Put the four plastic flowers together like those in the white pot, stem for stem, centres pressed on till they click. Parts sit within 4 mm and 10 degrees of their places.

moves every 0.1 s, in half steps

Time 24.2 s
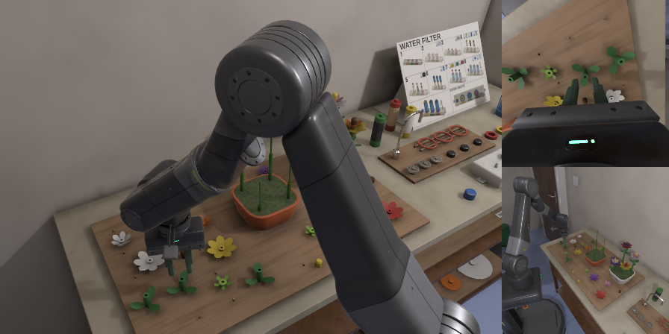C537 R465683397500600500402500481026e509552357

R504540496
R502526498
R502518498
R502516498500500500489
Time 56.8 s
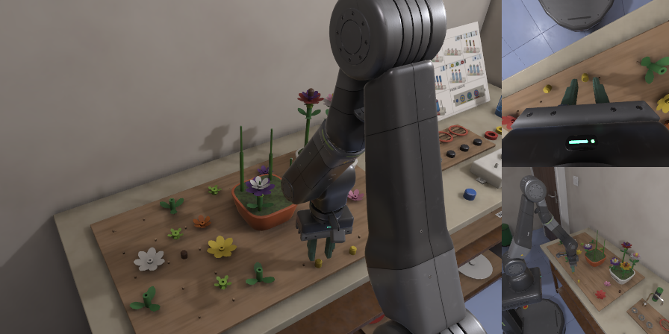C537 R541688413500600500402500481029e542545375

hold
R500498500
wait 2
R502510500
R502520502
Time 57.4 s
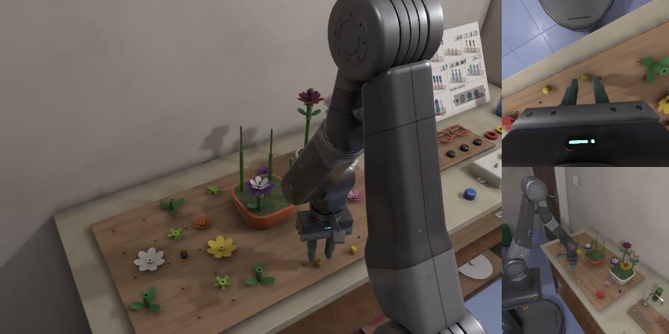C537 R541689413500600500402500481029e541545376

R502524500
R502522500500500502489
R502516498
R500508498
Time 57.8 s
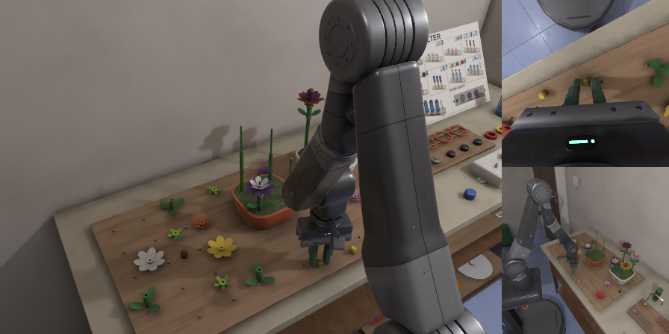C537 R541694413499600500402499481017e539548380

hold
hold
R502498500500500500483
hold
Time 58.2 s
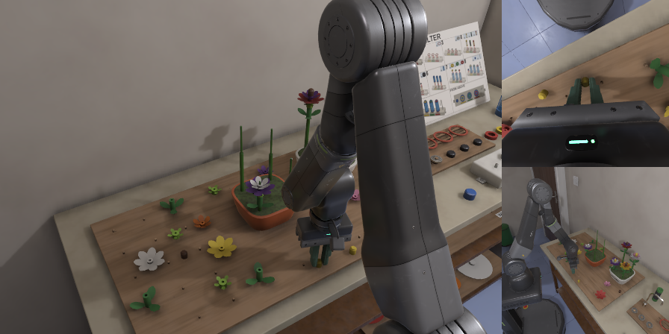C537 R541694414499600500402499481015e539549381

hold
R500500498
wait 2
R500470500
R498440502
R488422508
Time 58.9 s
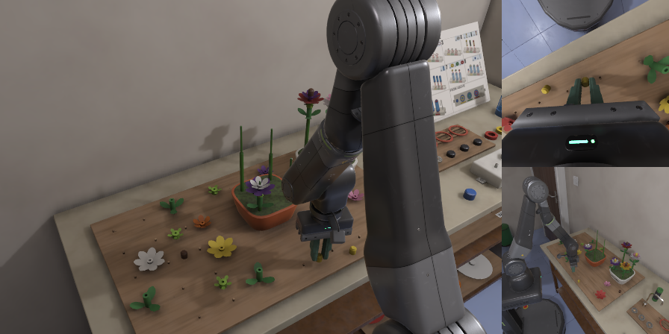C537 R541687414499600500402499482015e542545375

R478414518
R468414529
R459420537
R451428545
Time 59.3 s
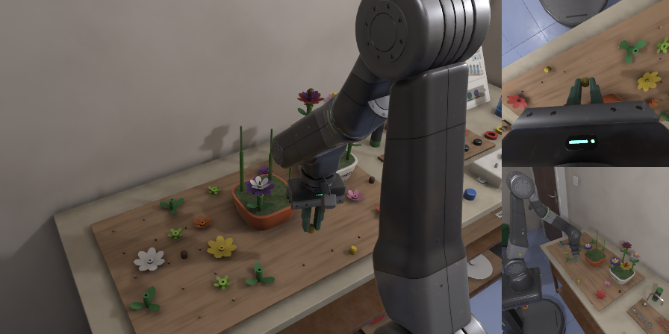C537 R534669420500600500402500482015e546539362

R447436549
R443444551
R439448555
R437456557
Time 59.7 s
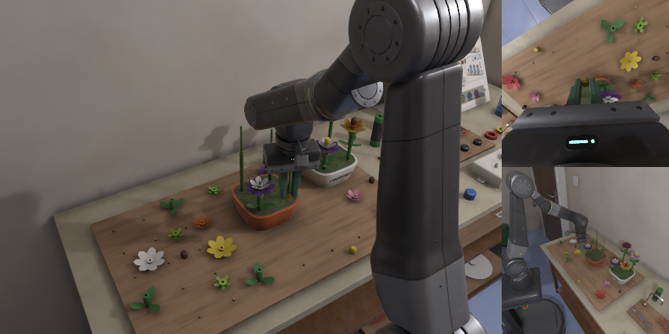C537 R521656432500600500402500482015e544540363

R437466555
R447484547
R459498537
R476508522
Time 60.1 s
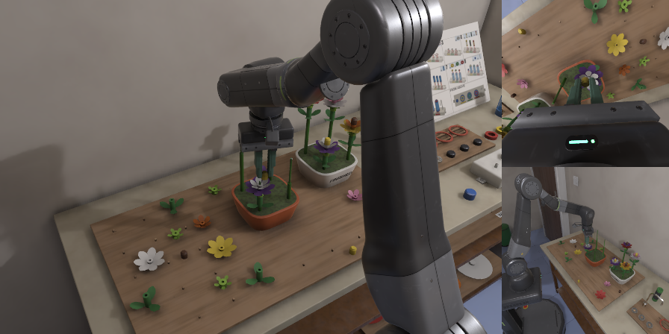C537 R509652442500600499402500482015e538544369

R490512510
hold
hold
R502498498
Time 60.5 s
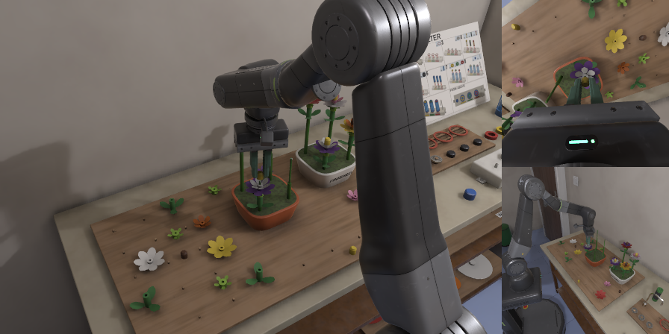C537 R508653444500600500402500482015e536545371

hold
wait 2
R502504500
R502510500
R502512500
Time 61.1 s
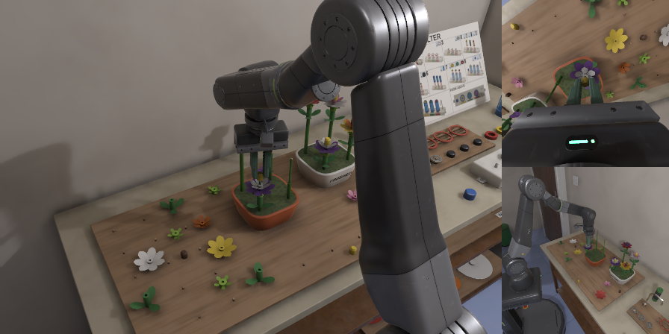C537 R508655444500600500402500481015e536545372

R502510498
R502510498
R502510498
R502512498
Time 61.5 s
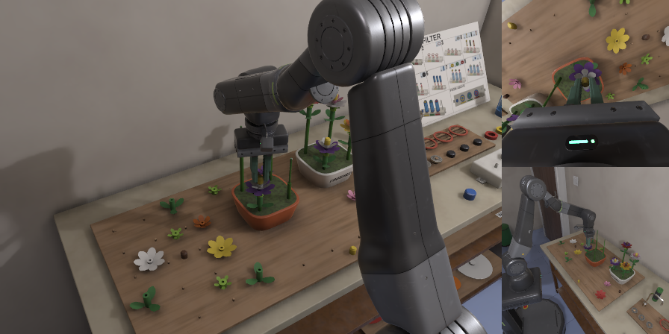C537 R508657444500600500402500481015e535546373

R502516498
R500518498
R500522498
R502524498
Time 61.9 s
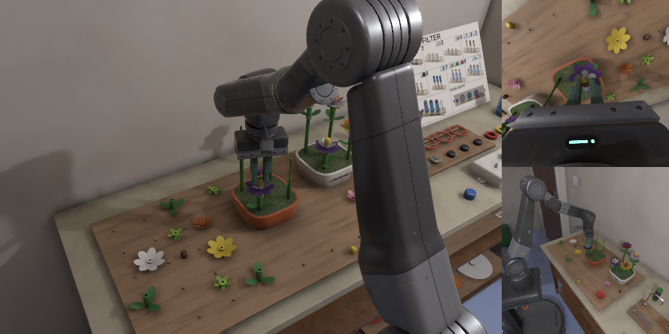C537 R508658444499600500402500481015e535546374

hold
R502526498
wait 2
R502514498
R502504498
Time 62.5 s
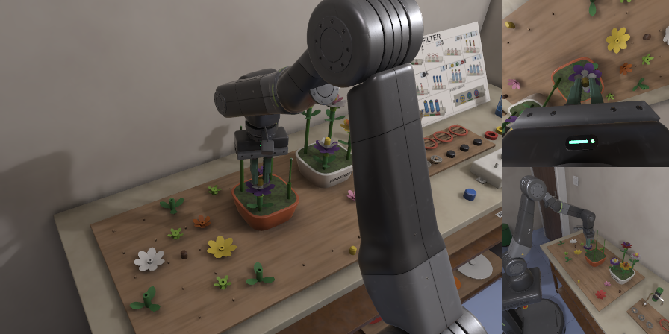C537 R508658444499600500402499481015e535546374

R502498498
R502494498
hold
hold
R502496498502500500510
